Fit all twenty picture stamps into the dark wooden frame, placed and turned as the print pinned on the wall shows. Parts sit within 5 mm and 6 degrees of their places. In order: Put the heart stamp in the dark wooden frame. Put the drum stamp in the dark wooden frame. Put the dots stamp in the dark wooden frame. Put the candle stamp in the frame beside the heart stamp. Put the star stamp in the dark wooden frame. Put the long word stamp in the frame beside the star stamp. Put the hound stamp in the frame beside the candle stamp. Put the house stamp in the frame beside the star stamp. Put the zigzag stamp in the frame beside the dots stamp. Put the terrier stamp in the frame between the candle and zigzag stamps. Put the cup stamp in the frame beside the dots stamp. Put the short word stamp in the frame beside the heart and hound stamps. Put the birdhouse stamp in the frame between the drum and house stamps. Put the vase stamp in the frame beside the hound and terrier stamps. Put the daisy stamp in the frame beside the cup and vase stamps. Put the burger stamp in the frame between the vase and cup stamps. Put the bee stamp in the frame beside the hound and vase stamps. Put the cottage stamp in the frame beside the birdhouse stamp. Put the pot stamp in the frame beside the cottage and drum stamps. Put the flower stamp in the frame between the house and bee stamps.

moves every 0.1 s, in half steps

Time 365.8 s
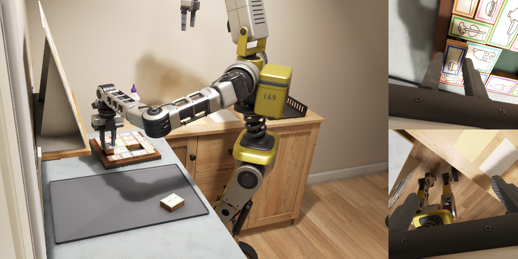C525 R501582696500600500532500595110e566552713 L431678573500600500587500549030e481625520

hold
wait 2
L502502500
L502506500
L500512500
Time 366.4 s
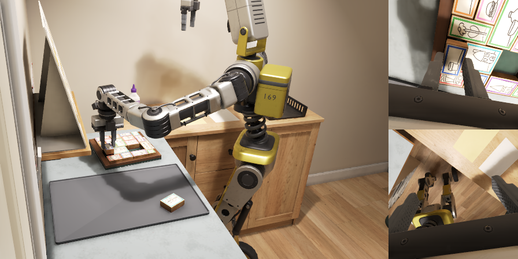C525 R501582696500600500532500595110e566552713 L431679573500600500587500549030e481625520

L500518500
L500520500
L500518500500502500500
L500512500
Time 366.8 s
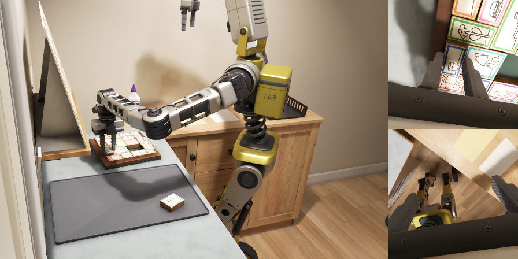C525 R501582696500600500532500595110e566552713 L431683573500600500588500548030e481627520

L500508500
hold
hold
hold
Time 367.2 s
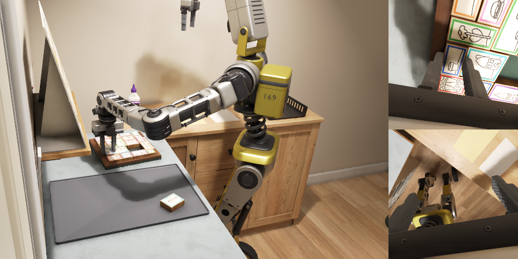C525 R501582696500600500532500595110e566552713 L431684573500600500588500548030e481627521

L500500500500500500510
L500500500500500500509
hold
hold
L500492500
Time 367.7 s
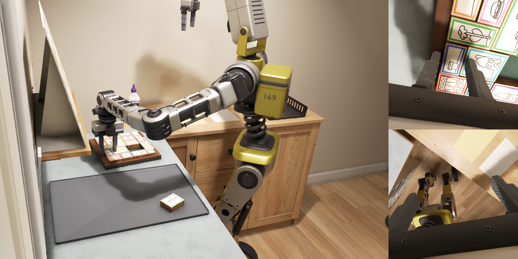C525 R501582696500600500532500595110e566552713 L431684573500600500588500548039e481627521

L500478500
L503470495500502500500
L511470486500506500500
L529476469500514500525
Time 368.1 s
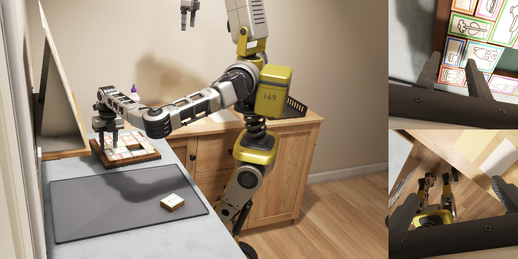C525 R501582696500600500532500595110e566552713 L432678571500600500589500546039e482625519

L550482447500526500500
L568490431500536500500
L579496419500542498500
L584500414500544498500
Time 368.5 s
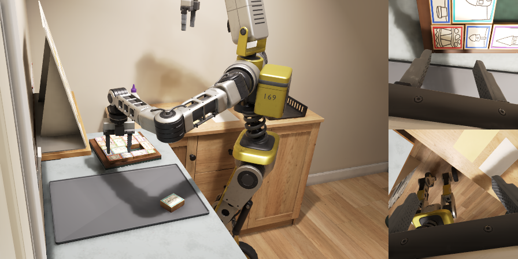C525 R501582696500600500532500595110e566552713 L446676557500600500597500523064e494620502

L584500412498544500500
L584500412498544500500
L584500412500546498500
L584500412500546498500
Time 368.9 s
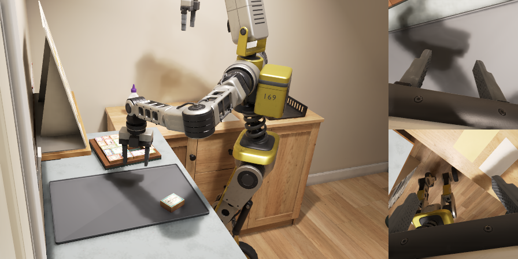C525 R501582696500600500532500595110e566552713 L465676537499600500599501488064e515606488

L584500412500544498500e608424474
L584506412500544498500e605428488
L584510412500544500500e602432500
L582516413498544500500
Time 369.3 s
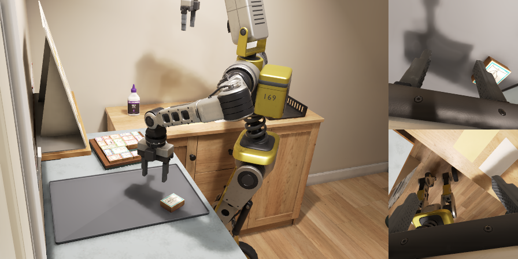C525 R501582696500600500532500595110e566552713 L483677517500600500590500456064e539590484

L575520420498542500500
L561518435500534500500
L540512455500522500500
L522508476498512498500
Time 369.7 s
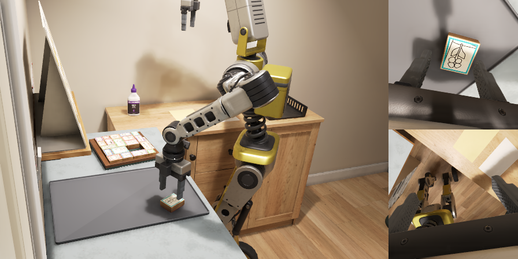C525 R501582696500600500532500595110e566552713 L496681503499600500576501435064e551581487

hold
L500500498
L500498500500500500500
hold
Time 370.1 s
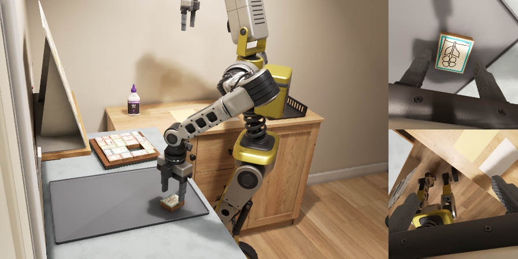C525 R501582696500600500532500595110e566552713 L497681502500600500575500433064e551580487

hold
L498512500
L498522500
L500522500
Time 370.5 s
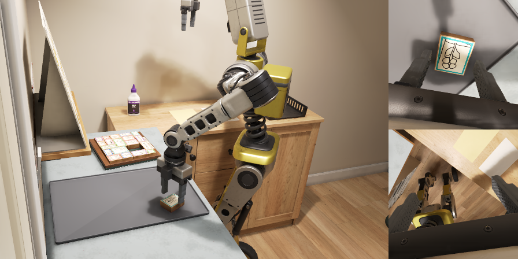C525 R501582696500600500532500595110e566552713 L497683502500600500575500433064e550581487

L500518500
L500512500
hold
hold
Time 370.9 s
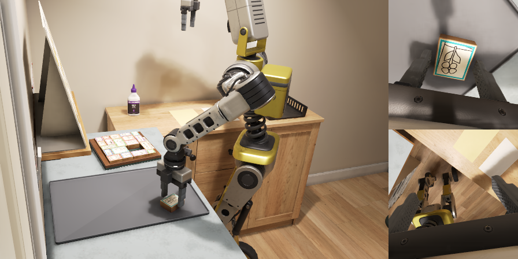C525 R501582696500600500532500595110e566552713 L497686502500600500575500433064e548582486

L500500500500500500478
hold
hold
hold
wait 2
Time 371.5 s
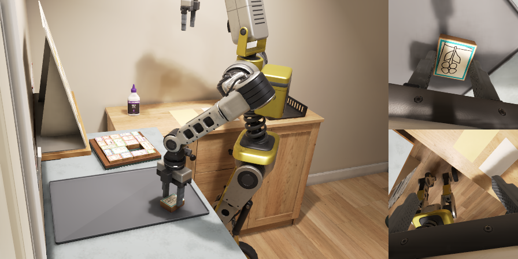C525 R501582696500600500532500595110e566552713 L497686502500600500575500433051e548582486

L500482500
L500466502e525492505
L497460505
L491464512
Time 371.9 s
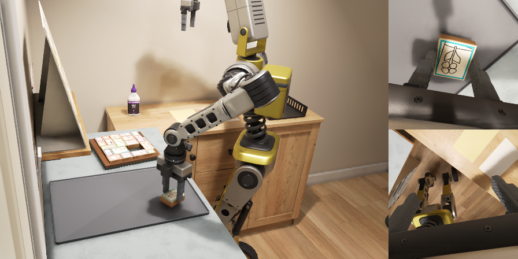C525 R501582696500600500532500595110e566552713 L497680503500600500575500433051e552581487

L478474534500504500500
L463482559500508500500
L450492581500510500500
L440498598500512500500
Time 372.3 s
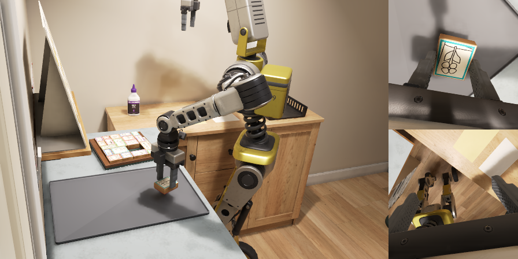C525 R501582696500600500532500595110e566552713 L490676515500600500571500430051e544584485

L436500605500514500500
L438500607502514500500
L440500610502512500500
L443500611500512500500
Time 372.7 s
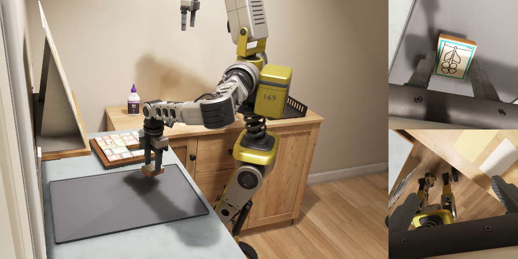C525 R501582696500600500532500595110e566552713 L476676538500600500564500423051e521601486

L445500611500514502500
L447500613502514502500e394578563
L449500614502512500500e400566575
L451502614500512500500e405556588
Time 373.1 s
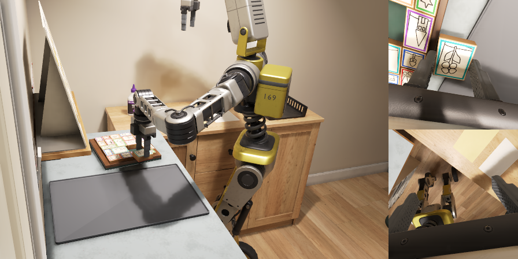C525 R501582696500600500532500595110e566552713 L464676563500600500556500417051e498619499

L454504607500514500500
L461504596500512502500
L473506570502508502500
L482508543502506500500
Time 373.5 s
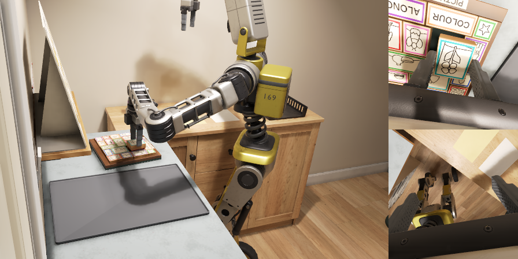C525 R501582696500600500532500595110e566552713 L456677584500600499549500413051e483627517

L492506519
L497504503
L500502500
hold
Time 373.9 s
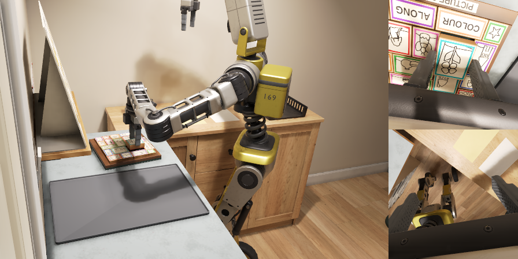C525 R501582696500600500532500595110e566552713 L455678586500600500548500412051e482628519

hold
L500502500
L500506498
L500512498
L500518500
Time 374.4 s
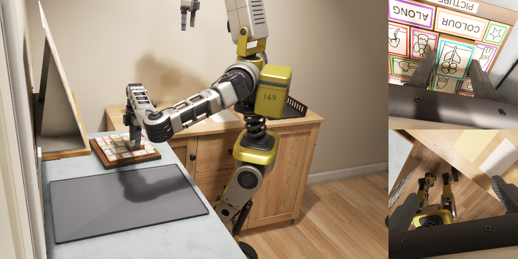C525 R501582696500600500532500595110e566552713 L455680586500600500548500412051e483628519

L500520500
L500520500
L500514500
L500506500
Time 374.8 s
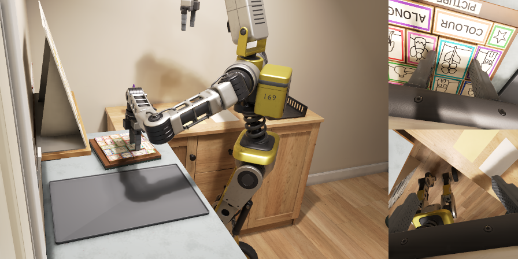C525 R501582696500600500532500595110e566552713 L455684586500600500548500412051e483630519

hold
L500500500
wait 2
L500500500500500500510
L500500500500500500509
hold
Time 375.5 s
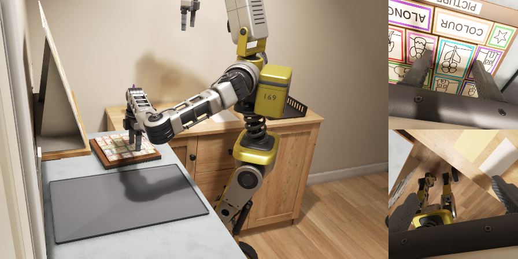C525 R501582696500600500532500595110e566552713 L455684586500600500548500412060e483630519

hold
L500484500
L500454500
L501432494500498500500
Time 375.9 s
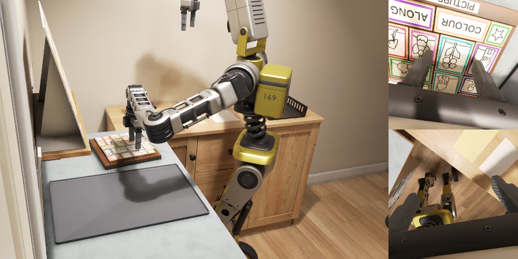C525 R501582696500600500532500595110e566552713 L455679586500600500548500412060e483628519

L508428483500496500500
L519430459500492500500
L530434429500488500500
L539444404500482500500
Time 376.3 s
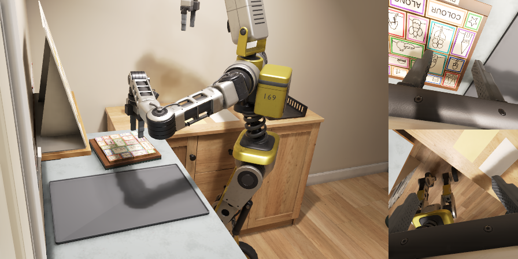C525 R501582696500600500532500595110e566552713 L459664577499600500553501415060e486621511

L548456390500480500500
L552470382498478498500
L550484380498478498500
L550494384500480498500
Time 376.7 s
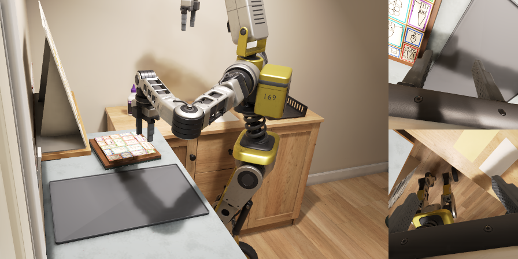C525 R501582696500600500532500595110e566552713 L469657551500600500566500425060e508609491

L547498394500480500500
L537500414498484500500
L525500442498490500500e566468490
L513500468500494500500
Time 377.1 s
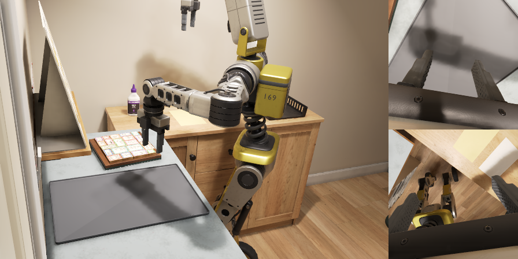C525 R501582696500600500532500595110e566552713 L477656533499600500574500433060e531596484

hold
hold
hold
hold
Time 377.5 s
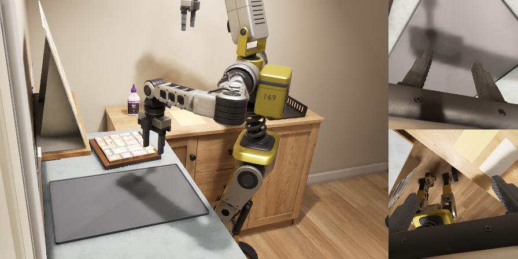C525 R501582696500600500532500595110e566552713 L478656531499600500575501434060e532596484

hold
hold
hold
hold
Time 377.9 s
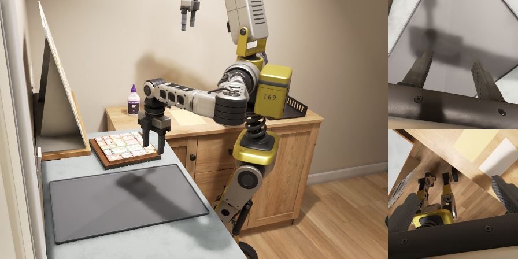C525 R501582696500600500532500595110e566552713 L478656531499600500575500434060e532596484

hold
hold
hold
hold
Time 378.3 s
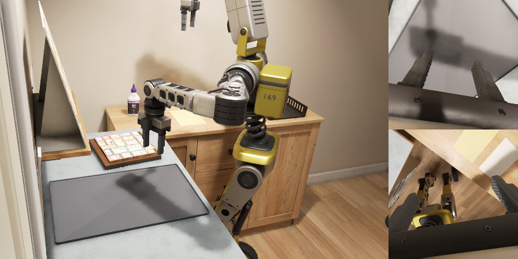C525 R501582696500600500532500595110e566552713 L478656531499600500575500434060e532596484

done
